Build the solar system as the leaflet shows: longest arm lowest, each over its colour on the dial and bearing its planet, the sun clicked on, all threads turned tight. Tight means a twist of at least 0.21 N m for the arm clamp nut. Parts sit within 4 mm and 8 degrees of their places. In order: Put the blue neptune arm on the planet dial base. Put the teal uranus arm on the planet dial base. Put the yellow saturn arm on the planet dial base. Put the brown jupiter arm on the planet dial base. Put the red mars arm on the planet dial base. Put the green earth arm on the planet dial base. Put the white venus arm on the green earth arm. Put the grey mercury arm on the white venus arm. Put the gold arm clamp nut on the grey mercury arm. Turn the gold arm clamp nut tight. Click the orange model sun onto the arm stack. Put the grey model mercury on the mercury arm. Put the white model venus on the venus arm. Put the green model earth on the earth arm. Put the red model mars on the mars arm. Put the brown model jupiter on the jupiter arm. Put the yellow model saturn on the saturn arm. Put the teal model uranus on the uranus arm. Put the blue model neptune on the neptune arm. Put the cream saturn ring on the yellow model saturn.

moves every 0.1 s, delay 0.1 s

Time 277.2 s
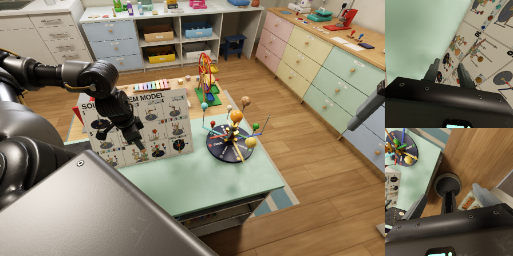C548 R582556292500600500581500442110e590469225 L446636350512599508450499587043e383552339 E536548

L437504481500483499500e453508426
L435501481501483500500e459491423
L436499482502483499500e468487420
L436499482503483498500
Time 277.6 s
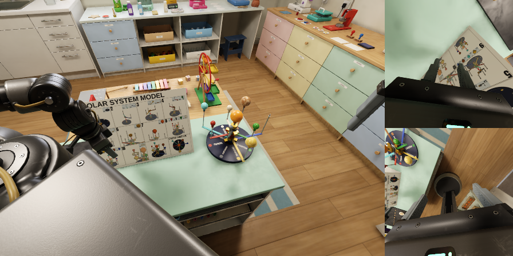C548 R582556292500600500581500442110e591469225 L420638342512599512431499572043e364556308 E536548

L436499481503483498500
L437499480504483498500e493502420
L438500479504483497500e500505425
Re499500500 L438500478504483497500e505504431
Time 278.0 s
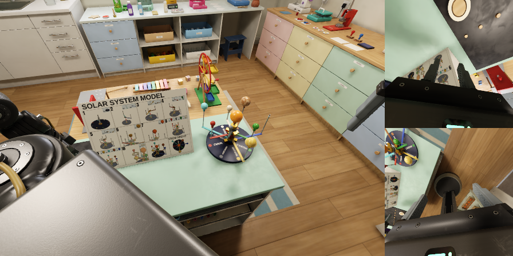C548 R582556292500600500581500442110e590469226 L394638334511597519415499553043e356554274 E536548

L438500477504483498500e509503439
L442500478504484499500e510502451
L451501481504486499500e507472470
L457503483503488499500e505448491
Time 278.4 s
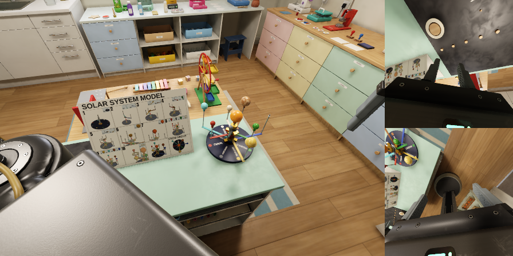C548 R582556292500600500581500442110e590469226 L369638325509596528405500532043e359555249 E536548

L456503483503488500500e504444502
L450506480504486500500e505458502
L442508475505484500500e504475501
L439512472505483499500e502493498
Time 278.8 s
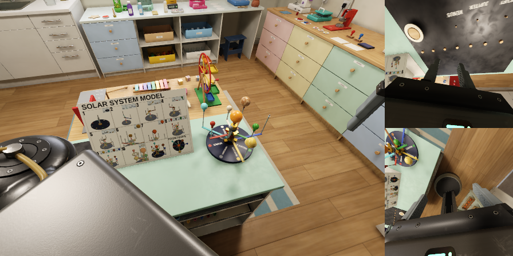C548 R582556292500600500581500442110e590469225 L349640317504594533401500514043e361536247 E536548

L439513472505483500500e500503498
L440513472504483500500e498513498
L441513473503484501500e498521495
L445514474502484501500
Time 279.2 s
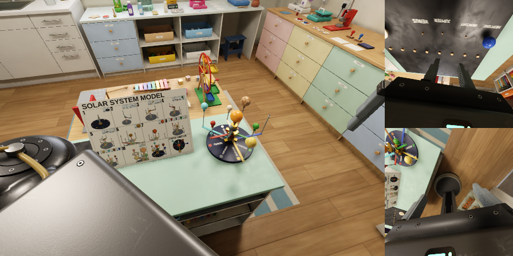C548 R582556292500600500581500442110e590469226 L324645305496592539401500490043e361536247 E536548

L452515476501486501500
L463515481500489500500
L475514487499492500500
L488510495
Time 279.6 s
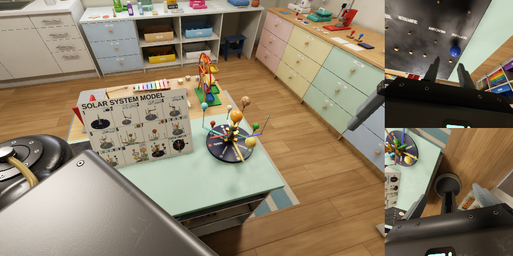C548 R582556292500600500581500442110e590469226 L305651296489591539404501472043e360547246 E536548

L496506499
hold
hold
hold
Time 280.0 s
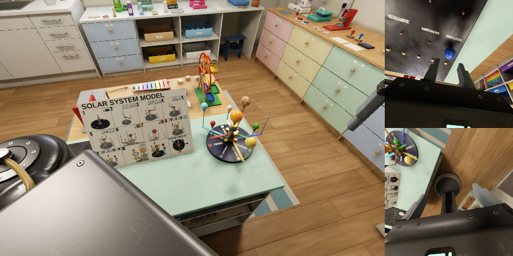C548 R582556292500600500581500442110e590469225 L303653295488591538405500470043e360550247 E536548

hold
L500504500
L500508500
L501513500
L501517500
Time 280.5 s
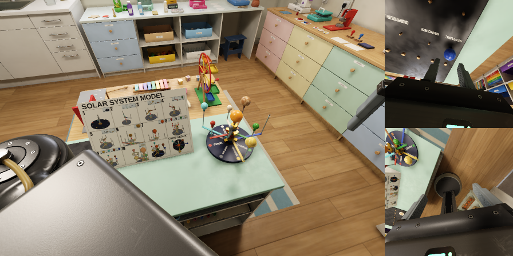C548 R582556292500600500581500442110e590469225 L303655295488591539405500470043e359552248 E536548

L500518500
L500517500
L500512500
L500508500
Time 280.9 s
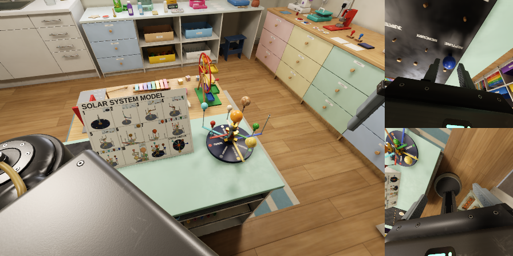C548 R582556292500600500581500442110e590469225 L303662295488592539405500470043e359558249 E536548

hold
hold
hold
L500500500500500500477
hold
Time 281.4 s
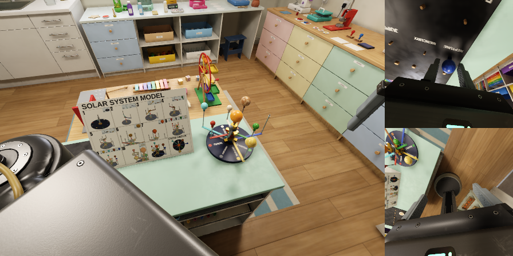C548 R582556292500600500581500442110e590469225 L303664295488592538405500470043e359560249 E536548

hold
hold
hold
hold
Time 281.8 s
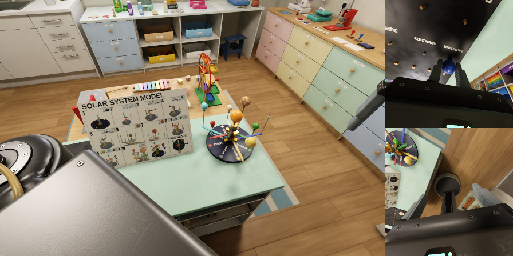C548 R582556292500600500581500442110e590469225 L303664295488592538405500470030e359560249 E536548

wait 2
L501496500
L501492500
L502486501
L505481502501501500500
L515477507501503500500
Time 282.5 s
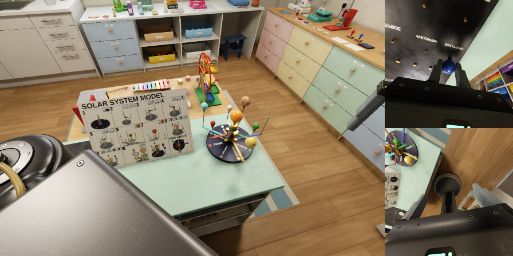C548 R582556292500600500581500442110e590469225 L304661295488592538405500470030e360557249 E536548

L526476513500506500500
L540478520499508500500e502466498
L550480525498510499500e502467502
L558481528497512499500e502468506
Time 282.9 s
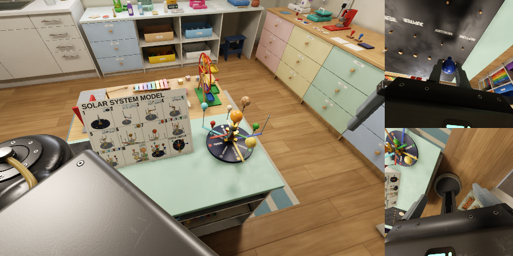C548 R582556292500600500581500442110e590469226 L313652300490592539403499477030e360546246 E536548

L560482528496513499500e501469515
L561482528495514499500e501462529
L562483527493513498500e501463536
L562485526492513499500e502469537
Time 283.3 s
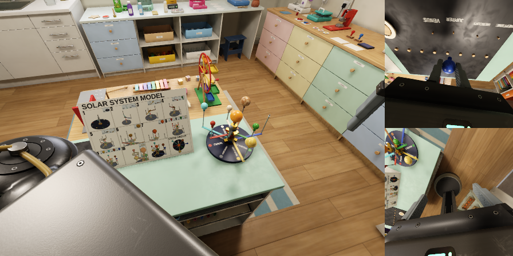C548 R582556292500600500581500442110e590469226 L337644312497594535400499494030e361531252 E536548

L562488526493513500500
L562492525493513500500
L563495524492513500500
L563498523492514501500
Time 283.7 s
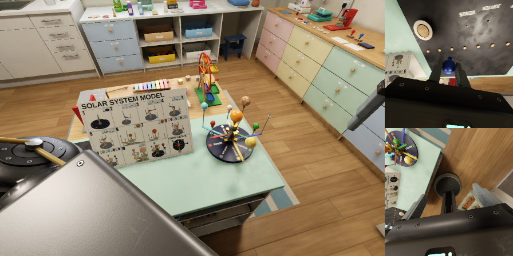C548 R582556292500600500581500442110e590469225 L363638323503597525401499513030e362521268 E536548

L564500524492514502500
L563501523492513502500
L564501522493513502500e507518560
L564500521493513502500e510527561
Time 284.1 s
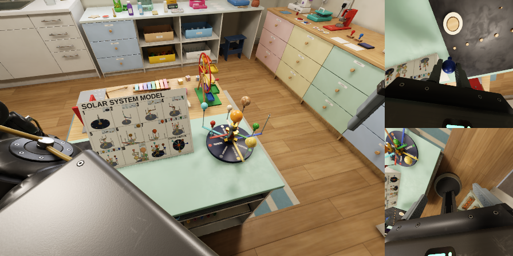C548 R582556292500600500581500442110e590469225 L389638332504599513405500532030e364521291 E536548

L564500520494513503500e514536563
L565501519495513503500e518546563
L562500519496513502500
L542499513497509502500
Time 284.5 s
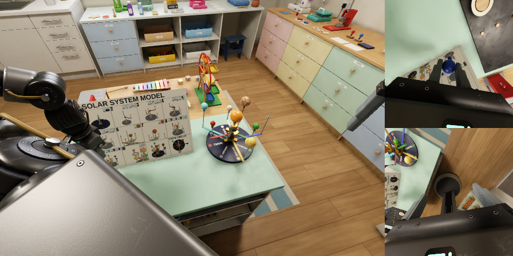C548 R582556292500600500581500442110e590469226 L416638341502600503413500549030e369535317 E536548

L522500506499504501500
L511500502500502500500
L509499501
L509499503500501500500
